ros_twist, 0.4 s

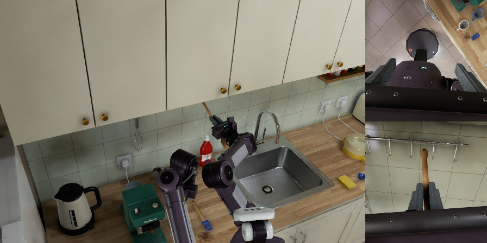R 379 -652 498, 75 -66 -2, -65 -74 16, 10. L 308 -37 556, 0 0 -100, 0 -100 0, 110. Camera 51 702 1489, 27 -76 -59, -94 -35 2

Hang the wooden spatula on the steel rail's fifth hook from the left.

right_twist: {linear: {x: 0.064, y: -0.118, z: 0.018}, angular: {x: 0.13, y: 0.16, z: -0.14}}
right_gripper: {position: 0.000}
left_twist: {linear: {x: -0.003, y: -0.001, z: 0.001}, angular: {x: 0.00, y: 0.00, z: 0.00}}
left_gripper: {position: 0.110}
